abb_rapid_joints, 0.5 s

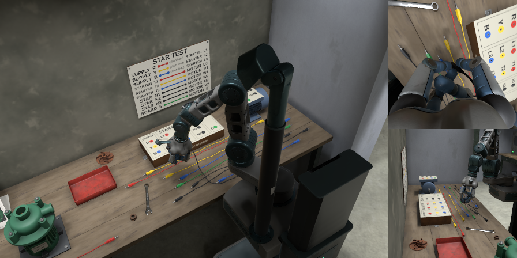R joints -21 -23 0 142 6 25 105, 453 242 883, 23 9 -97, 43 -90 2, 0, tips 0 -16 158, 24 0 161, 0 -23 98, 2 0 145. Torso joints 565. Base. Camera -532 624 2006, 67 -32 -67, -49 -87 -7
MoveAbsJ [-20.7,-23.3,-0.4,142.3,6.1,24.7,104.9], vmax, fine, tool0;
g_MoveTo 0.0;
Set_thumb [0.0,-16.0,157.5];
Set_index [23.9,0.0,160.9];
Set_middle [0.0,-23.5,98.4];
Set_ring [2.3,0.0,145.2];
Set_torso [565.4];
Set_base [0.0,0.0,0.0];

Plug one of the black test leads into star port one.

MoveAbsJ [-3.6,-24.9,1.6,139.9,5.0,18.6,80.7], vmax, fine, tool0;
Set_thumb [0.0,-15.9,157.5];
Set_index [6.4,0.0,153.8];
Set_middle [0.0,-23.4,98.9];
Set_ring [9.3,0.0,140.4];
